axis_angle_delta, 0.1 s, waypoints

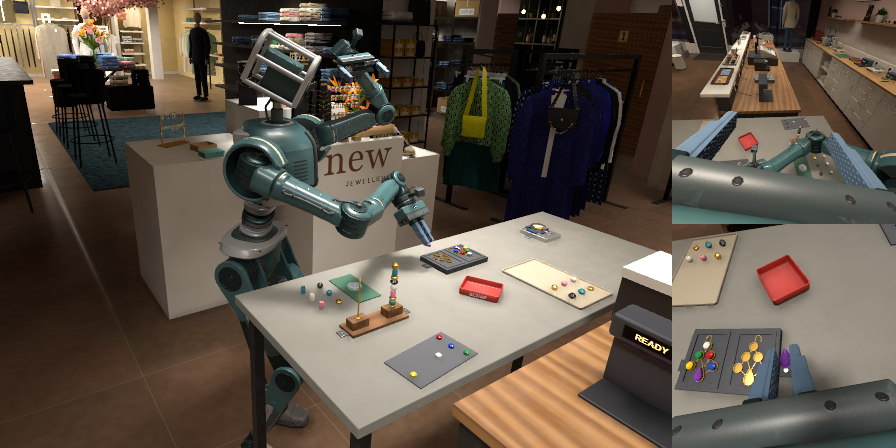R 528 -4 96, 62 -31 -72, -45 -89 0, 15. L 292 90 565, 61 -74 -29, -79 -60 -13, 110. Base. Camera 628 -1444 697, -25 90 -37, 96 28 3

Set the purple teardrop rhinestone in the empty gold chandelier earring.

right position: -0.5 7.1 -2.0; rotation: -0.04 -0.19 -0.98 4.6; gripper: 1.3
left position: 0.0 0.0 -0.1; rotation: -0.56 -0.31 -0.77 0.1
base: 0.0 0.0 0.0
